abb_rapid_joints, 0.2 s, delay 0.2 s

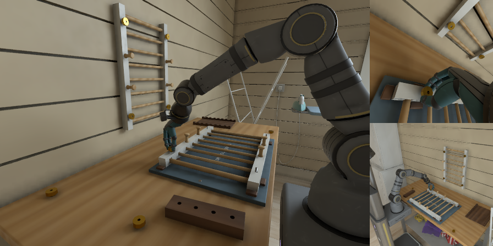R joints -3 20 -6 101 -23 35 47, 540 -48 65, -11 6 -99, 84 -54 -12, 18, tips 14 23 105, 21 53 106, 5 54 106. Torso joints 494. Base. Camera 216 474 309, 45 -86 -24, -89 -46 0
MoveAbsJ [-2.8,20.4,-5.8,101.2,-22.9,34.5,46.6], vmax, fine, tool0;
g_MoveTo 18.5;
Set_thumb [14.3,22.6,104.6];
Set_index [20.5,53.5,105.5];
Set_middle [5.2,53.9,105.6];
Set_torso [493.9];
Set_base [0.0,0.0,0.0];

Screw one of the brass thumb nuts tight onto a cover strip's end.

MoveAbsJ [-9.6,23.4,-10.5,97.2,-28.2,44.5,70.4], vmax, fine, tool0;
g_MoveTo 3.4;
Set_thumb [15.0,42.1,98.4];
Set_index [19.0,45.9,103.1];
Set_middle [4.7,42.9,100.7];
